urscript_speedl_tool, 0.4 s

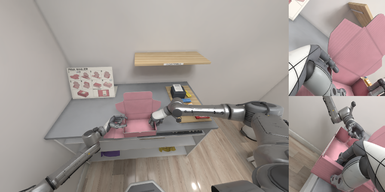R 79 636 375, -9 100 -1, -99 -9 -8, 4, tips 17 43 133, 25 63 135, 7 63 135, -11 44 64. L -137 607 388, 99 14 7, 7 -2 -100, 25, tips 14 -22 134, 18 -81 136, 7 -47 79, -11 -44 70. Base. Head -7 42. Camera 681, 0 68 74, 100 0 0

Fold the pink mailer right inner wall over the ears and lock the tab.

speedl(in_tool([0.001, -0.001, 0.036, 0.00, 0.00, 0.00]), a=5) # right
rq_move(255) # right
set_thumb([0.001, -0.011, 0.005]) # right
set_index([0.000, 0.005, 0.001]) # right
set_middle([0.000, 0.003, 0.003]) # right
set_ring([0.000, 0.001, -0.005]) # right
speedl(in_tool([0.001, 0.001, -0.001, 0.00, 0.00, 0.00]), a=5) # left
rq_move(185) # left
set_thumb([0.000, 0.000, 0.000]) # left
set_index([0.000, 0.000, 0.000]) # left
set_middle([0.000, 0.000, 0.000]) # left
set_ring([0.000, 0.000, 0.000]) # left
set_base([0.000, 0.000, 0.000])
set_head([0.00, 0.00])
